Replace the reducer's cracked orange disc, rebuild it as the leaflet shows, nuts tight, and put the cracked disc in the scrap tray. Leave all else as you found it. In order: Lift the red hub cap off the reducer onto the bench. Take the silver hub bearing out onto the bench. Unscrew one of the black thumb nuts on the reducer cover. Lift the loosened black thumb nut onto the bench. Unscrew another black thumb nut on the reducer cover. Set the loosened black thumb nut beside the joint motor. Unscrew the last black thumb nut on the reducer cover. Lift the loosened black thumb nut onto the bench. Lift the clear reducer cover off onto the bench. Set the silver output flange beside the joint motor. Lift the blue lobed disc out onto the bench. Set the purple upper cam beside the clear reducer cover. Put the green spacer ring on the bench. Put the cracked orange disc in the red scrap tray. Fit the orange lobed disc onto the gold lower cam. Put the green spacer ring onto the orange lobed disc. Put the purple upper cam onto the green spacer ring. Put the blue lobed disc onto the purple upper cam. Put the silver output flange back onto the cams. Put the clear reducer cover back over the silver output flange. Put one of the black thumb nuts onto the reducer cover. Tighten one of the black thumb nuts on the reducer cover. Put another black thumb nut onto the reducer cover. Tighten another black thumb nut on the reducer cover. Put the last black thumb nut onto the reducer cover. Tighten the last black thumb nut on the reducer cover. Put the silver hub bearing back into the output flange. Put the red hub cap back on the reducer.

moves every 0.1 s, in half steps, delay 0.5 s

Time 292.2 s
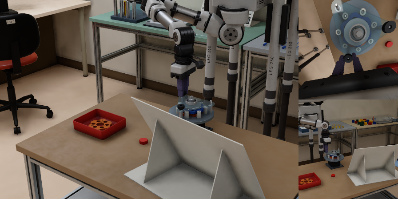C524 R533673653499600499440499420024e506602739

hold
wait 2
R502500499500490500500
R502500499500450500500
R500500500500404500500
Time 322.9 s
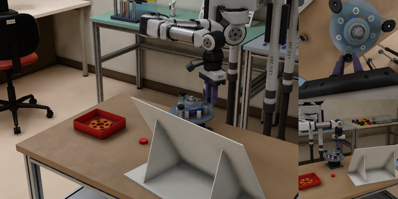C524 R558672634500600499470501595024e504618706

R498500501500626500500
R498500501500628500500
R500500500500628500500
R500500500500628500500
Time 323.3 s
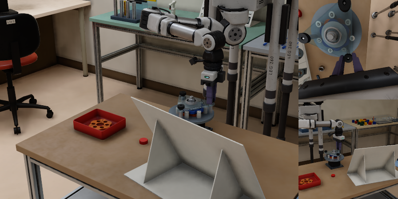C524 R558672634499600499556501583024e505612707

R500500500500628500500
R498500501500628500500e499498503
R498500501500628500500e498506501
R500500500500628500500e497508499
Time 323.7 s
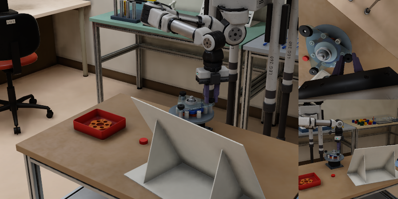C524 R558672634499600499600501509024e506607708

R500500500500628500500e497504502
R500500500500628500500
R500500500500620500500e507478503
R500500500500578500500
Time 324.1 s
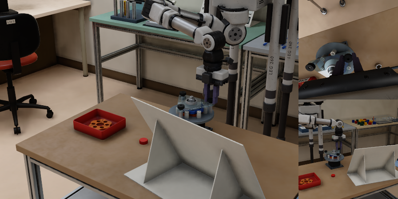C524 R558672634500600499569500427024e508601708

hold
hold
R500500500500500500500
hold
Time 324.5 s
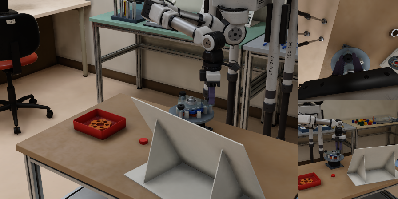C524 R558672634500600499486499401024e508601708

R500500500500500500510
R500500500500500500508
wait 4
R500500500500492500500
R500500500500450500500
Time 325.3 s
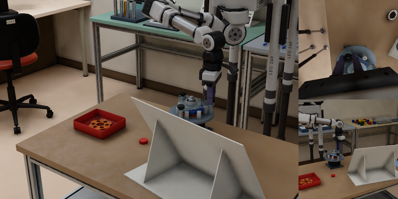C524 R558672634500600500464499407024e509599708

R500500500500404500500
R500500500500378500500
R500500500500374500500
R500500500500372500500
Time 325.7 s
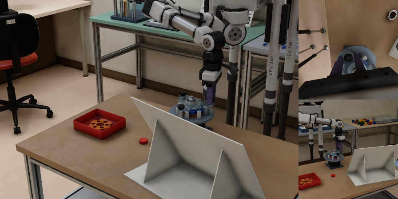C524 R558672634500600500464499407032e509599708

R500500500500372500500
R500500500500372500500
R500500500500372500500e492538496
R500500500500372500500
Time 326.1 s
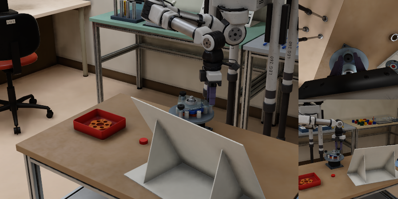C524 R558672634500600500518500402032e507603708

R500502500500372500500
R500500500500374500500
R500500500500374500500
R500500500500372500500
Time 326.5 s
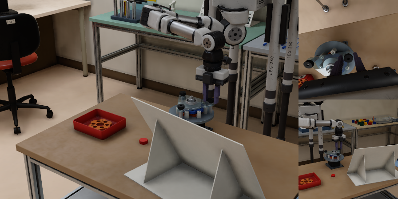C524 R558672634500600500588500452032e505610707

R500500500500372500500
R500500500500372500500
R500500500500372500500
R500500500500372500500
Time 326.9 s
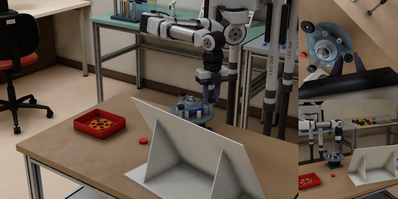C524 R558672634499600500592501539032e504616706

R500500500500372500500
R500500500500372500500
R500500500500374500500
R500500500500374500500e501522494
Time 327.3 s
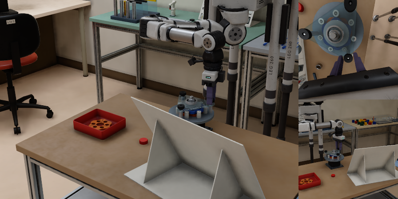C524 R558672634499600499527501596032e504621706

R502500499500372500500
R500500500500372500500
R500500500500380500468
R500500500500422500500
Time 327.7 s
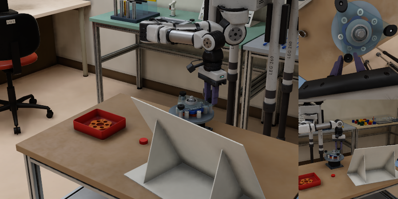C524 R558672635500600499441501581032e504624706

hold
hold
hold
hold
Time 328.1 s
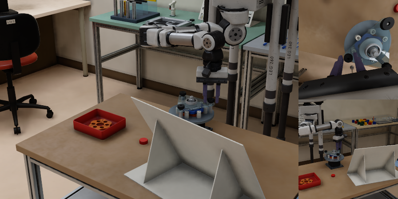C524 R558672634500600499400500505032e504628705

hold
hold
R500500500500548500500
R500500500500598500500
